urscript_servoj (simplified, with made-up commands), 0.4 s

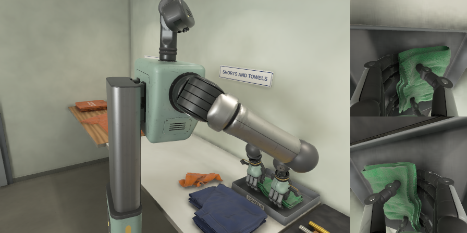R joints 61 26 -88 72 -53 -28 -64, 624 -129 31, 29 7 -95, -95 -13 -30, 34, tips 0 -27 145, 23 25 147, 0 25 147, -23 25 147. L joints 70 6 -106 66 -56 -27 -23, 600 10 33, 31 1 -95, 93 18 31, 30, tips 0 25 145, 23 -23 146, 0 -22 146, -23 -22 147. Torso joints 865. Base. Camera -227 -795 722, 36 88 -30, 93 -36 5
right: servoj([1.0658, 0.4555, -1.5381, 1.2521, -0.9194, -0.4900, -1.1161])
right: rq_move(186)
right: set_thumb([0.000, -0.027, 0.145])
right: set_index([0.023, 0.025, 0.147])
right: set_middle([0.000, 0.025, 0.147])
right: set_ring([-0.023, 0.025, 0.147])
left: servoj([1.2172, 0.1119, -1.8437, 1.1534, -0.9738, -0.4789, -0.4009])
left: rq_move(195)
left: set_thumb([0.000, 0.025, 0.145])
left: set_index([0.023, -0.023, 0.146])
left: set_middle([0.000, -0.022, 0.146])
left: set_ring([-0.023, -0.022, 0.147])
set_torso([0.865])
set_base([0.000, 0.000, 0.0000])

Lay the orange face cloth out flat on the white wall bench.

right: servoj([1.0783, 0.4344, -1.5297, 1.2150, -0.9826, -0.4527, -1.1104])
right: rq_move(169)
right: set_thumb([0.000, -0.032, 0.145])
right: set_index([0.023, 0.030, 0.147])
right: set_middle([0.000, 0.030, 0.147])
right: set_ring([-0.023, 0.031, 0.147])
left: servoj([1.2190, 0.1080, -1.8301, 1.1352, -0.9981, -0.4343, -0.4161])
left: rq_move(173)
left: set_thumb([0.000, 0.032, 0.145])
left: set_index([0.023, -0.030, 0.146])
left: set_middle([0.000, -0.029, 0.146])
left: set_ring([-0.023, -0.029, 0.147])
